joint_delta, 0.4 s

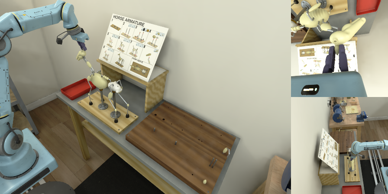R joints -35 18 -33 71 -149 -94 -148, 567 86 340, 27 -9 -96, 0 100 -9, 11. Torso joints 464. Base. Camera 70 -734 714, 64 47 -61, 62 -78 6

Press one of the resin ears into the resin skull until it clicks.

R499502500513492514494489 B500500500
